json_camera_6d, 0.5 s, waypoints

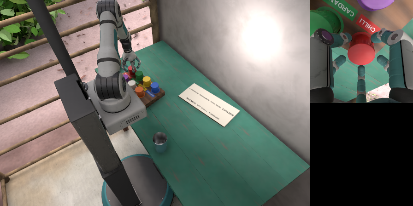R -172 -263 1599, 9 65 76, -37 -69 63, 70, tips 0 -43 147, 40 -13 147, 26 35 146, -25 35 147, -41 -13 147. Base. Camera 1123, -9 -64 -76
{"arm": {"position": [-0.172, -0.263, 1.599], "rotation": [-0.927, 0.331, -0.177, -0.366, -0.688, 0.627], "gripper": 0.070, "thumb": [0.000, -0.043, 0.147], "index": [0.040, -0.013, 0.147], "middle": [0.026, 0.035, 0.146], "ring": [-0.025, 0.035, 0.147], "little": [-0.041, -0.013, 0.147]}, "base": [0.000, 0.000, 0.000]}

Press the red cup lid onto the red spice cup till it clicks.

{"arm": {"position": [-0.178, -0.284, 1.510], "rotation": [-0.927, 0.331, -0.177, -0.366, -0.689, 0.626], "gripper": 0.100, "thumb": [0.000, -0.058, 0.147], "index": [0.055, -0.018, 0.147], "middle": [0.034, 0.047, 0.147], "ring": [-0.034, 0.046, 0.147], "little": [-0.055, -0.018, 0.147]}, "base": [0.000, 0.000, 0.000]}
